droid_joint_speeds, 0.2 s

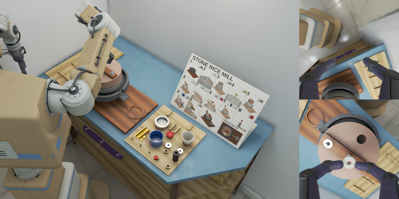R joints 105 15 -122 62 -72 25 52, 497 -257 235, 0 -1 -100, 9 100 -1, 22, tips 0 -19 130, 0 19 130. L joints 117 -1 -126 87 -55 28 24, 411 93 255, 0 1 -100, 90 43 0, 61, tips 0 39 146, 0 -39 146. Torso joints 592. Base. Camera -566 -527 1229, 64 2 -77, 3 -100 0

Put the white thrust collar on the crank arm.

[-0.07, 0.04, 0.03, 0.07, 0.09, -0.09, -0.02, 0.94, 0.000, 0.000, 0.000, 0.000, 0.000, 0.000, 0.00, 0.01, 0.00, 0.01, 0.00, 0.00, 0.00, 0.51, 0.000, 0.000, 0.000, 0.000, 0.000, 0.000, 0.000, 0.000, 0.000, 0.00]
